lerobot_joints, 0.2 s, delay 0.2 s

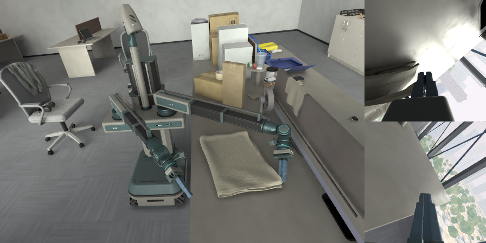R joints -33 158 155 6 -17 129, 830 356 102, 78 55 -30, 58 -45 67, 0. L joints 55 205 205 56 -73 63, 716 776 46, 82 -23 -53, 52 68 51, 3. Torso joints 435. Camera 1442 432 848, -84 -9 -53, -5 99 -10
{"right_j1.pos": -33.5, "right_j2.pos": 157.6, "right_j3.pos": 154.7, "right_j4.pos": 6.3, "right_j5.pos": -17.4, "right_j6.pos": 128.5, "right_grip.pos": 0, "left_j1.pos": 54.5, "left_j2.pos": 204.9, "left_j3.pos": 205.3, "left_j4.pos": 56.5, "left_j5.pos": -73.3, "left_j6.pos": 63.3, "left_grip.pos": 3, "t1.pos": 434.9}

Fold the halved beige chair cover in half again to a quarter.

{"right_j1.pos": -33.5, "right_j2.pos": 157.7, "right_j3.pos": 154.8, "right_j4.pos": 6.3, "right_j5.pos": -17.4, "right_j6.pos": 128.6, "right_grip.pos": 0, "left_j1.pos": 54.3, "left_j2.pos": 207.2, "left_j3.pos": 207.5, "left_j4.pos": 55.2, "left_j5.pos": -73.8, "left_j6.pos": 49.0, "left_grip.pos": 1, "t1.pos": 434.9}
